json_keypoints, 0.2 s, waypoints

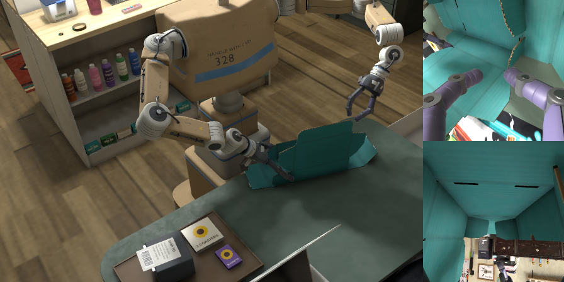R 418 -56 44, 27 72 -63, -94 35 0, 126, tips 0 -89 137, 0 87 139. L 482 212 157, 6 -72 -69, 38 66 -65, 22, tips 0 20 146, 0 -19 147. Base. Camera 1370 -875 1196, -67 38 -64, 56 83 -9
{"right": {"points": [385.4, -143.4, 120.2, 486.3, -81.8, 44.3, 349.3, -31.0, 44.0], "thumb": [0.0, -89.3, 137.1], "index": [0.0, 87.0, 138.9]}, "left": {"points": [474.5, 298.4, 240.3, 489.8, 225.7, 143.8, 473.7, 198.3, 171.0], "thumb": [0.0, 19.5, 146.0], "index": [0.0, -18.9, 146.7]}, "base": [0.0, 0.0, 0.000]}

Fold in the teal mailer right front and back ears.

{"right": {"points": [385.3, -143.7, 120.5, 486.4, -82.2, 44.7, 349.5, -31.2, 44.4], "thumb": [0.0, -102.3, 125.1], "index": [0.0, 99.0, 129.9]}, "left": {"points": [474.3, 298.4, 240.4, 489.7, 225.6, 144.0, 473.6, 198.2, 171.1], "thumb": [0.0, 19.2, 145.7]}, "base": [0.0, -0.1, 0.000]}
